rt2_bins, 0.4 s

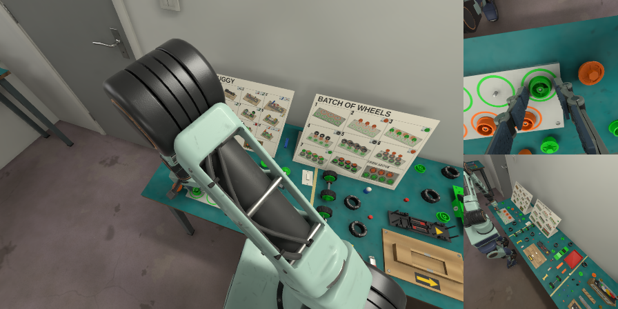R 258 413 36, 14 2 -99, -13 99 0, 46. Base. Camera -13 160 767, 53 20 -82, 35 -94 0

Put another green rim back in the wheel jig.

0 132 132 142 127 130 128 171 128 128 128
